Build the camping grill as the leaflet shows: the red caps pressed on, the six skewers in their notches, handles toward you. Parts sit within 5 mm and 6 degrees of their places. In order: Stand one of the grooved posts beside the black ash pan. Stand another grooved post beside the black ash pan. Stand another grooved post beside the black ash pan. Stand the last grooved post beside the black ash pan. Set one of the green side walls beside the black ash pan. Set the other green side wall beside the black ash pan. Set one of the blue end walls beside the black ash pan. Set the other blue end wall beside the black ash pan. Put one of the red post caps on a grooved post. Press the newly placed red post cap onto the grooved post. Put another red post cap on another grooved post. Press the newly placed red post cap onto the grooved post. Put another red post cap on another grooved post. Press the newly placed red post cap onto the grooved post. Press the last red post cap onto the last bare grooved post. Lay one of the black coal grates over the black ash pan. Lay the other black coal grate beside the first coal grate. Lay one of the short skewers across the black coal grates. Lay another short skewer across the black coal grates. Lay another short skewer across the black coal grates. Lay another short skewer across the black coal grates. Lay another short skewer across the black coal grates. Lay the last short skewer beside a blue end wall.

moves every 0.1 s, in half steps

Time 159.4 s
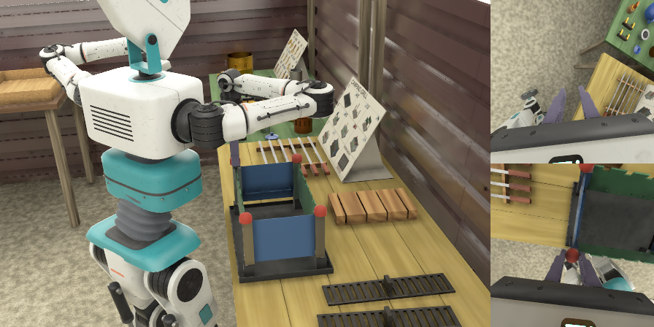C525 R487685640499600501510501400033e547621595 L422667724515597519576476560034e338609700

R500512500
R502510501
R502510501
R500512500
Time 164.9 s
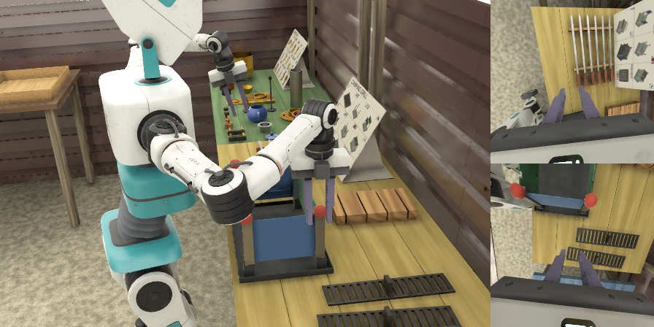C525 R539672523500600500600500506034e490622470 L493667704523597508597477511034e409608728

R501500503 B501500491
L497500501 B509500499
L499500502 B520500502
B526500501
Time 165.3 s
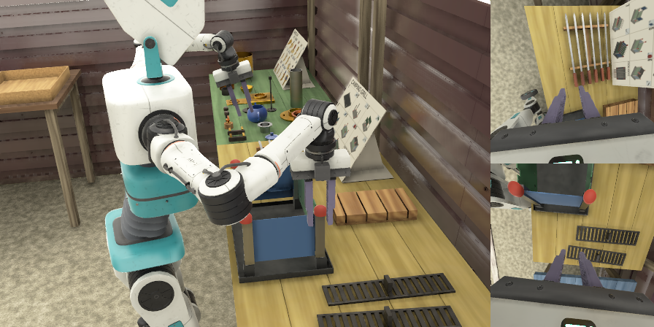C525 R542672523500600500600500504034e492622470 L497667704523597508597476510034e414609730

B521500500
hold
hold
hold
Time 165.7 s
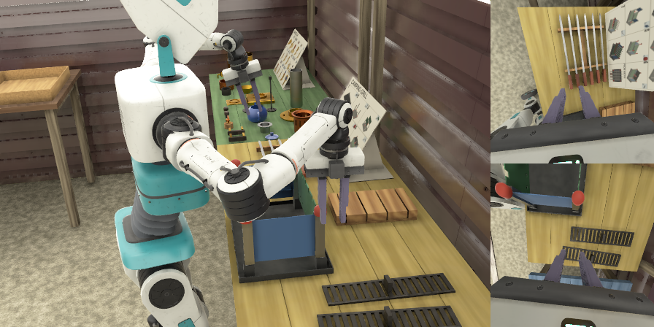C525 R547672525500600500600500504034e498622472 L503667706523597507597476510034e420609732

hold
hold
hold
hold
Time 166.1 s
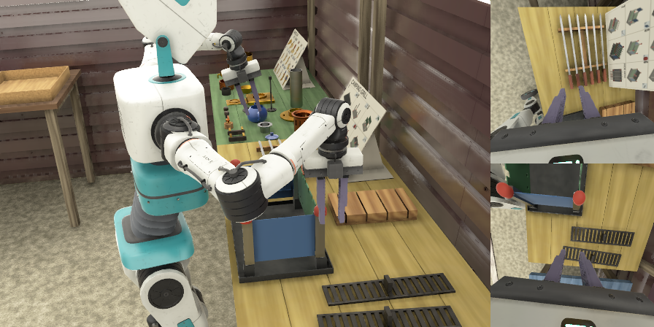C525 R547672525500600500600500504034e497622472 L503667706523597507597476510034e419609731

R510500493
R522508486
R540536474
R556566463
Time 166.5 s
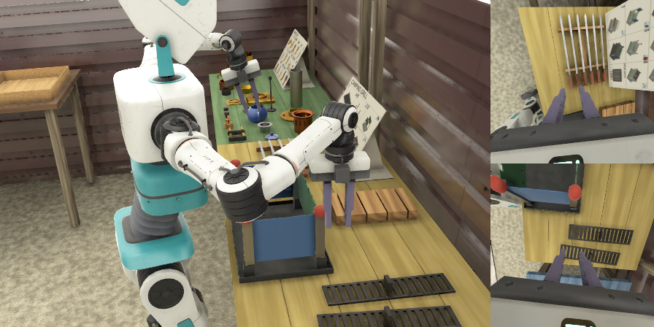C525 R552675521500600500600500504034e498623472 L503667706523597507597476510034e419609731

R565584457
R570590455
R571590453
R570590455
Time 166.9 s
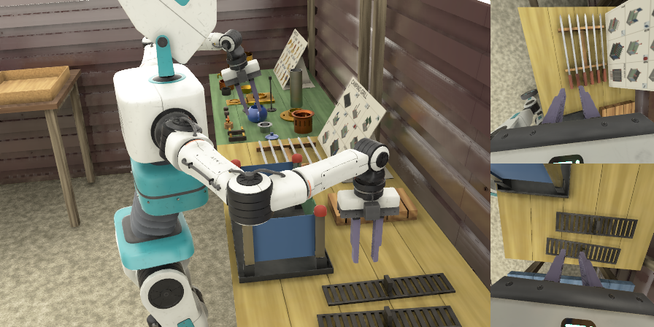C525 R567695511499600500600501504034e502627475 L503667706523597507597476510034e419609731

R562590460
R552586466
R531572479
R514554493
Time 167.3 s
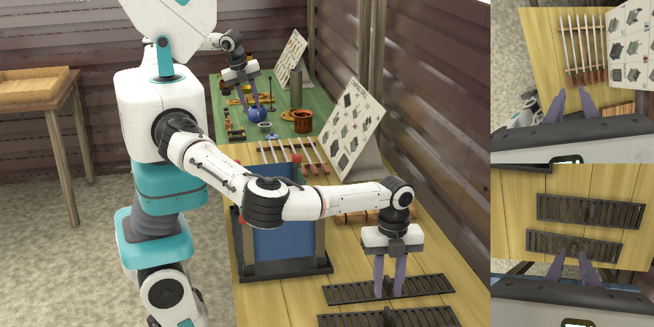C525 R578713504499600500600501504034e509632480 L503667706523597507597476510034e419609731

R505528498
hold
R500500500
R500500500
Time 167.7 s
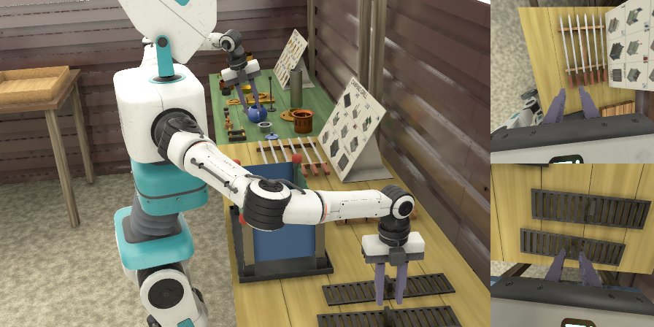C525 R578717504500600500600500504034e509633480 L503667706523597507597476510034e419609731

R500504500
R500518500
R500534500500502500500
R501542498
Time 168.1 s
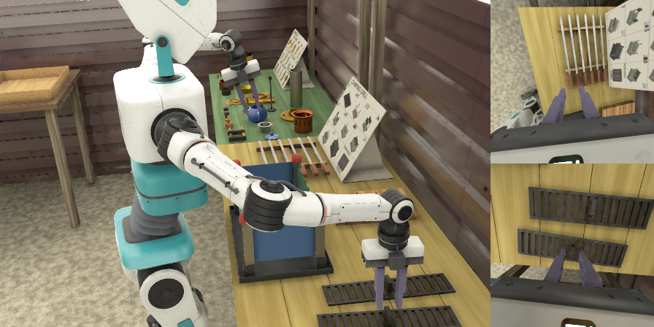C525 R578721504500600500600500503034e510635481 L503667706523597507597476510034e419609731

R502542501
R500538500
R500530500e507502505
R500516500
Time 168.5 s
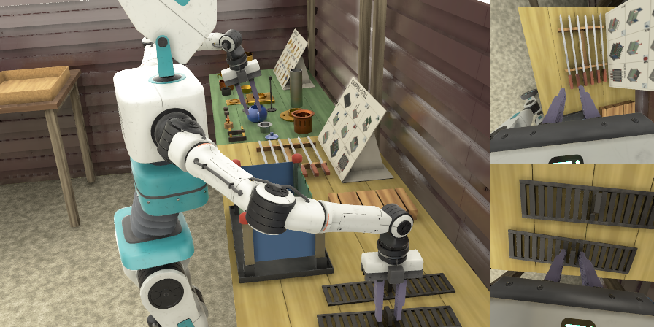C525 R578729504500600500600500503034e511637482 L503667706523597507597476510034e419609731

hold
hold
R500500500500500500466
hold
hold
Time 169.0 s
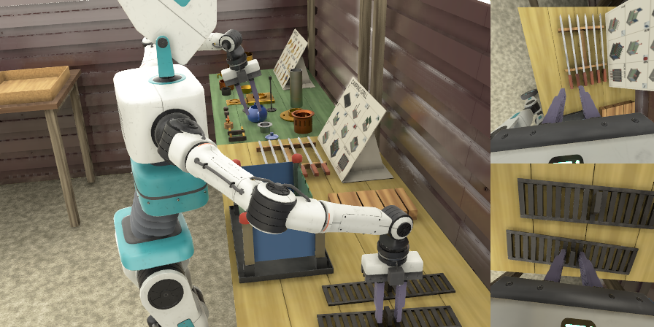C525 R579730504500600499600500503034e511637483 L503667706523597507597476510034e419609731

hold
hold
hold
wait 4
R499470502
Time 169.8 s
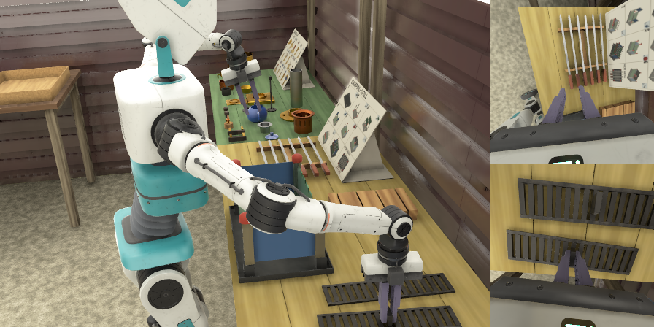C525 R579730504500600499600500503012e511637482 L503667706523597507597476510034e419609731

R497438507500496500500
R493406521501486498500
R481388538501474498500
R475386552500464500500
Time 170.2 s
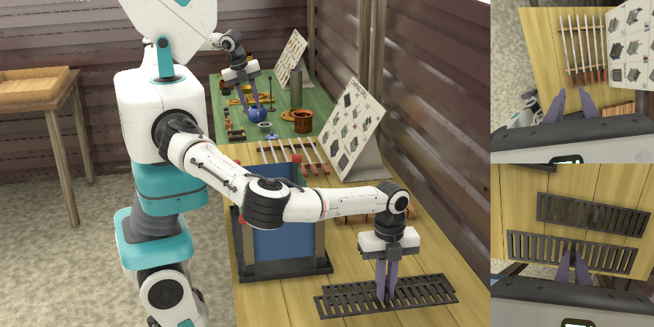C525 R576712508500600500599500514012e508631479 L503667706523597507597476510034e419609731

R470388559500460500500
R468390562500458500500
R467390564502456501500
R461398573502454501500
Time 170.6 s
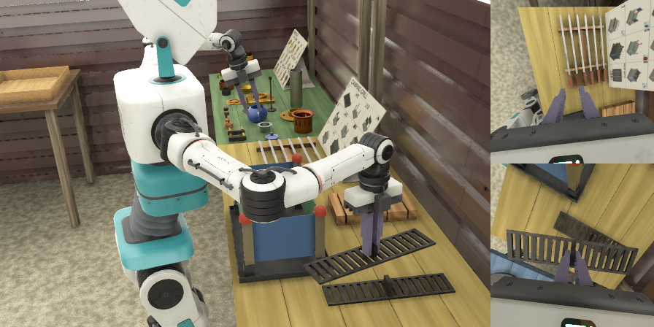C525 R569689522500600499589500545012e508627479 L503667706523597507597476510034e419609731

R457410582501452498500
R451428592501452498500
R446448603500452500500e535486529
R443470608500454500500e543490541
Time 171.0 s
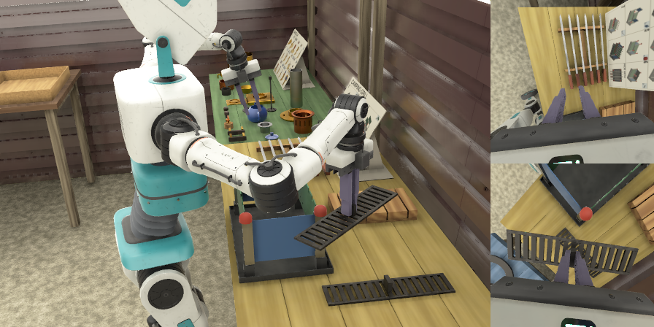C525 R558674542501600499566500575012e514624483 L503667706523597508597476510034e419609731

R442488612502456501500e548494550
R440494611502456501500
R440494611502456501500
R440490611500456500500
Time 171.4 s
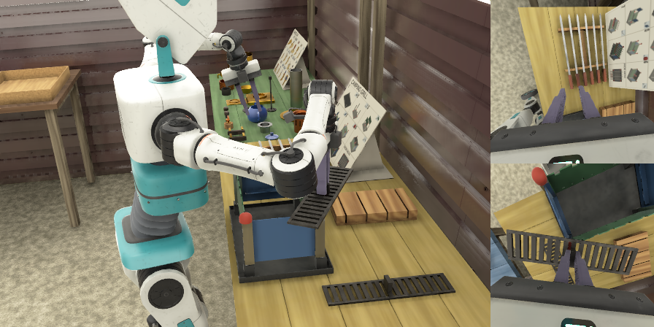C525 R547673563501600500541500591012e525624496 L503667706523597507597476510034e419609731

R440488611500456500500e551482588 Le500500500
R440486611502456501500e543466596
R441486607502458501500e536472597
R451492592502466501500
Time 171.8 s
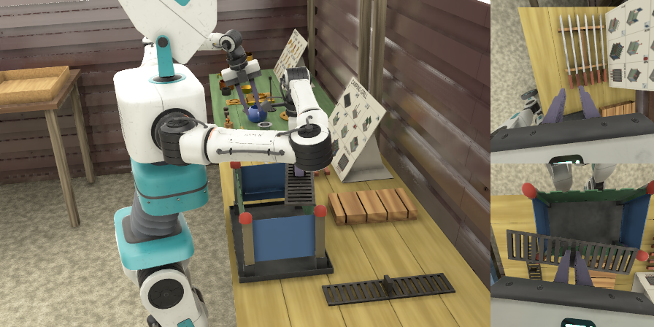C525 R534671588501600500508500600012e535619518 L503667706523597508597476510034e419609731

R462504571502474501500
R479522543502484501500
R490532517500492500500
R498522504
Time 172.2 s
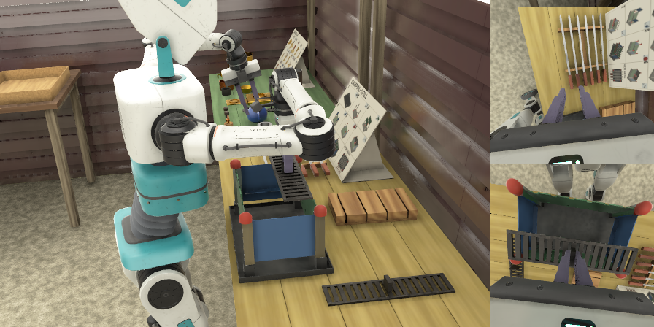C525 R527676602501600500490500599012e538621529 L503667706523597507597476510034e419609731

hold
hold
hold
hold
R501512498
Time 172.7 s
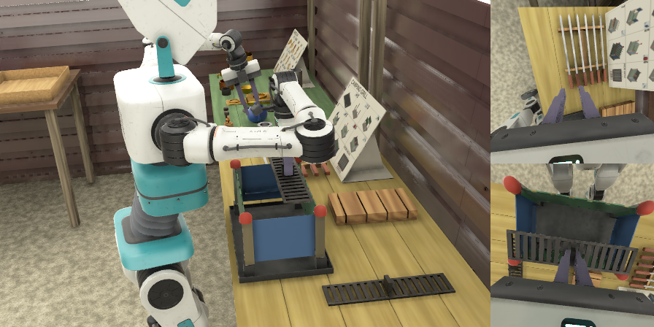C525 R527677602501600500490500599012e538622529 L503667706523597507597476510034e419609731

R500528500
R498534499
R498530499
R498530499
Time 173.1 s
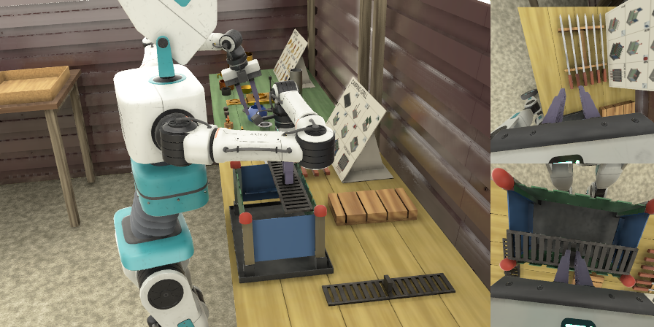C525 R527685601501600500490500599012e538626528 L503667706523597507597476510034e419609731

R500532500
R500542500
R500552500
R498558499
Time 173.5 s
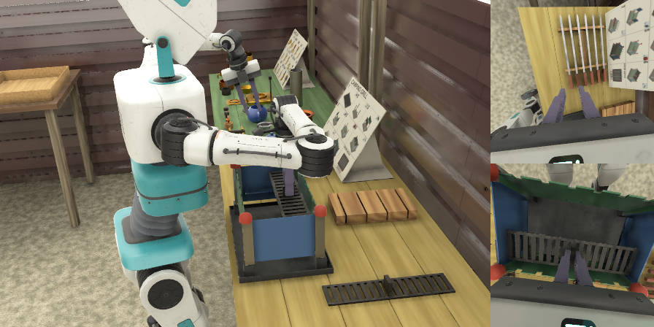C525 R527694601501600500490500599012e537631527 L503667706523597507597476510034e419609731

R498558499
R497548501
R499534502502500501500
R500516500
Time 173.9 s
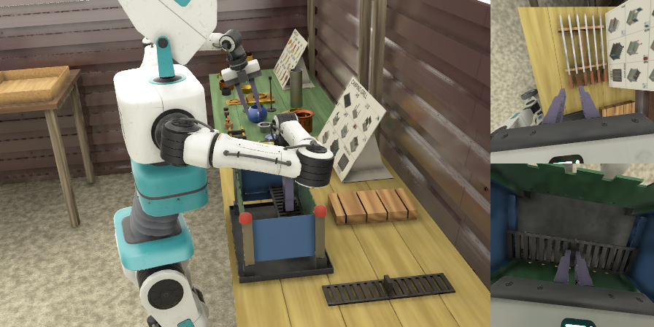C525 R527707602501600500490500599012e537637527 L503667706523597507597476510034e419609731

hold
hold
hold
R500500500501500498514
hold
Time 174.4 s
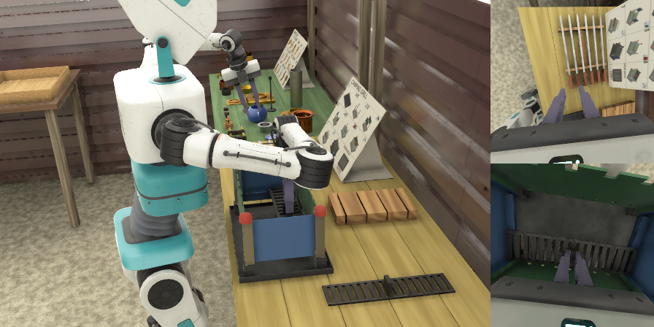C525 R527708601501600500490500599012e536638527 L503667706523597507597476510034e419609731

R500500500500500500500
hold
hold
hold
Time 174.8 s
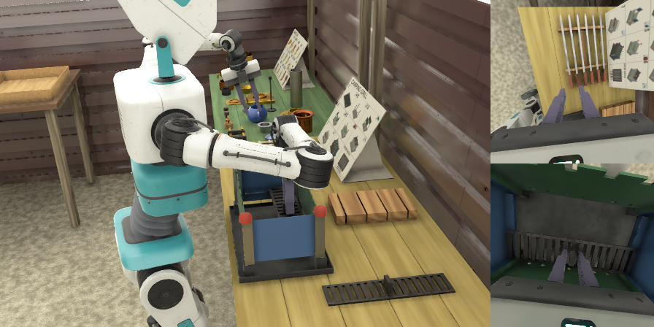C525 R527708602501600500490500599026e536638527 L503667706523597507597476510034e419609731

R500496500
R500472500
R500444500
R500422500
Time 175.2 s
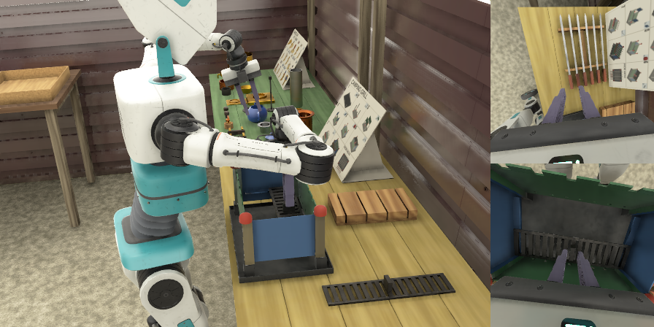C525 R527699601501600501490500599026e537634527 L503667706523597507597476510034e419609731

R500410500
R502408496500502500500
R507416490498506499508
R523444473496516500500
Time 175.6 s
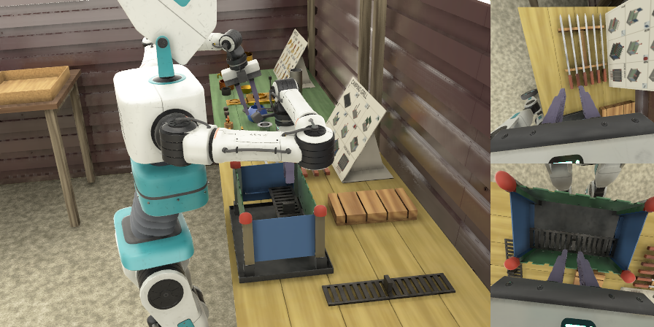C525 R528680600502600500493500600026e538625527 L503667706523597507597476510034e419609731

R543474453496528500500e492480459
R563496432494542499500e486488443
R575508415492550499500
R580512409491552496500
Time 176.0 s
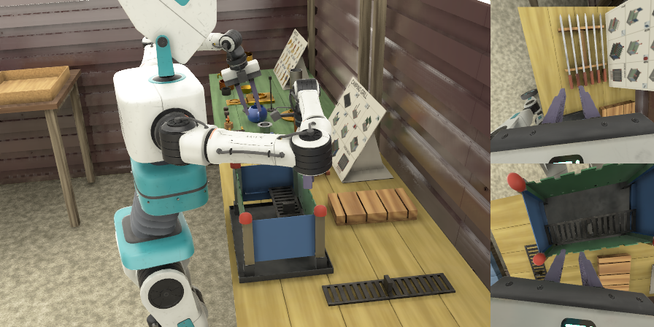C525 R542680584501600495527505596034e535622515 L503667706523597507597476510034e419609731

R582508409491554496500
R582504409492554494500
R582504409491554491500
R580512409489556491500
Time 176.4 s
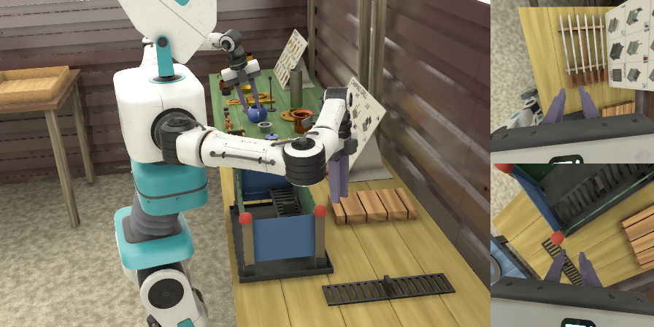C525 R560681563502599487564509576034e530623504 L503667706523597507597476510034e419609731

R578526412489556491500
R573548419490556489500
R568566425490556487500
R561578431491556485500
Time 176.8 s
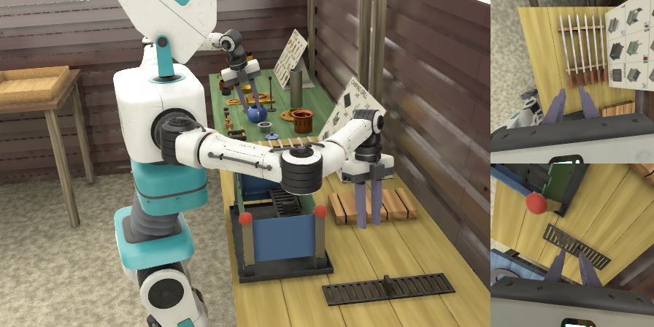C525 R576693545501598479591507540034e528626501 L503667706523597507597476510034e419609731

R554586438493552486500
R543586451492542488500
R535580465494532489500
R521566483497518492500e502518510
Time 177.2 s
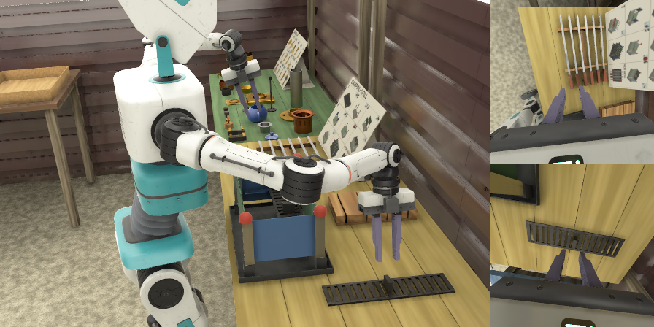C525 R585711534502597474599501511034e528633502 L503667706523597507597476510034e419609731

R507552494500506496500
R502528501
hold
R501500503500500500500
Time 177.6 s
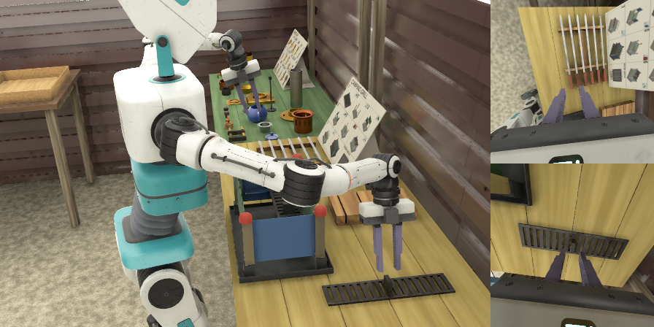C525 R585716534503597474600500510034e528635503 L503667706523597507597476510034e419609731

hold
R500500500
R500502500
R500518500
R500536500
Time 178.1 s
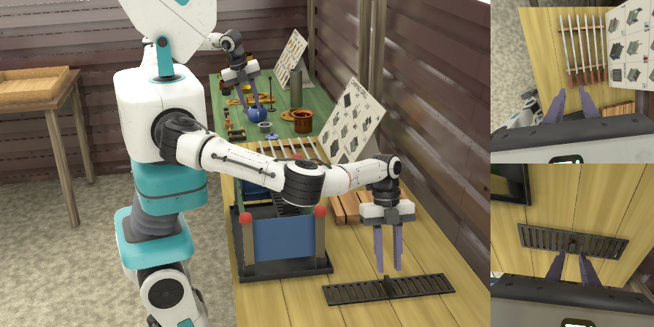C525 R585718534502597474600500509034e529635504 L503667706523597507597476510034e419609731

R500542500
R499540502
R499536502
R500530500
